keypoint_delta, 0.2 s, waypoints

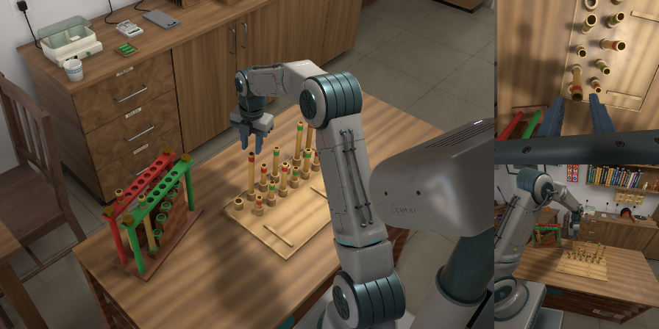R 13 896 1008, 0 100 0, 88 0 -47, 32. Base. Camera 1119, 0 69 72, 100 0 0

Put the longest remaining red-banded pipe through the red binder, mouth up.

R500517499 B500500500
